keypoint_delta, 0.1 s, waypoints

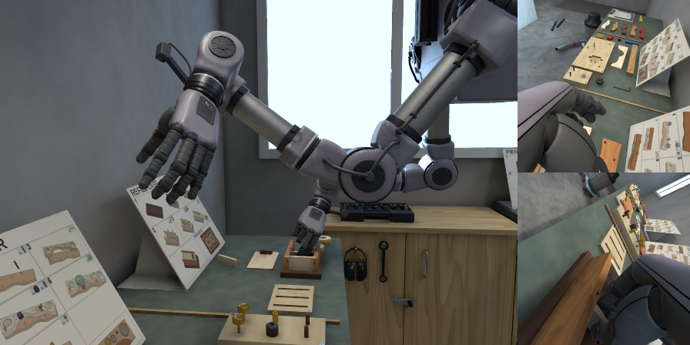R 122 399 1212, -45 89 1, -14 -6 -99, 2, tips 14 37 124, 21 54 126, 5 54 125, -12 43 55, -28 40 51. L -162 73 613, -64 77 -3, -35 -25 90, 96, tips 15 12 123, 26 -105 124, 5 -106 125, -16 -106 122, -40 -102 103. Base. Camera 439, 0 13 99, 100 2 0

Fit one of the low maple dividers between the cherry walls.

R499501501501502494503502503t505530485i498481491m500486492r500500500l500499501 L500500500 B500500501
